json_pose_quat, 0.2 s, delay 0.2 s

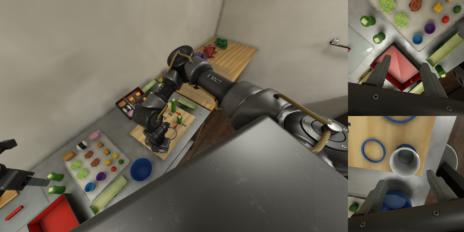R 338 -70 97, 2 3 -100, -69 -72 -4, 72. L 381 358 255, 0 0 -100, -57 -82 0, 54. Base. Camera 113 -36 712, 50 -28 -82, -49 -87 0
{"right": {"position": [0.338, -0.070, 0.097], "rotation": [0.018, -0.927, 0.375, -0.005], "gripper": 0.072}, "left": {"position": [0.381, 0.358, 0.255], "rotation": [0.001, -0.954, 0.300, 0.001], "gripper": 0.054}, "base": [0.000, 0.000, 0.000]}

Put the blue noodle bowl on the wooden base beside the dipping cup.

{"right": {"position": [0.279, 0.003, 0.112], "rotation": [0.049, -0.926, 0.375, -0.016], "gripper": 0.032}, "left": {"position": [0.381, 0.360, 0.255], "rotation": [0.000, -0.954, 0.300, 0.001]}}
